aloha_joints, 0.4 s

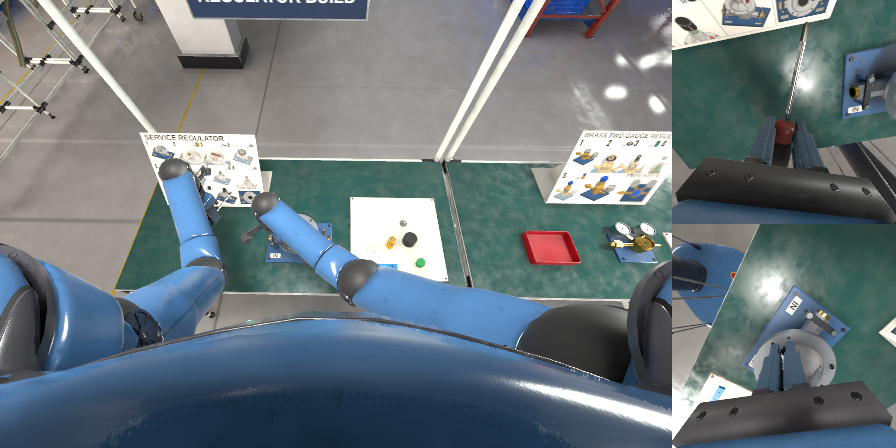R joints -49 32 56 0 -88 94, 433 191 140, 0 0 -100, 70 71 0, 8. L joints 27 22 76 0 -102 132, 506 434 165, -6 -2 -100, -36 -93 4, 27. Torso joints 845. Base. Camera 94 2 942, 45 1 -89, 2 -100 0
[0.471, 0.392, 1.321, -0.007, -1.778, 2.304, 0.28, -0.854, 0.551, 0.985, 0.006, -1.534, 1.634, 0.08, 0.845, 0.000, 0.000, 0.000]

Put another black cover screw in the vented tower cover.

[0.472, 0.393, 1.321, -0.006, -1.779, 2.303, 0.00, -0.861, 0.602, 0.861, 0.000, -1.468, 1.641, 0.00, 0.845, 0.000, 0.000, 0.000]
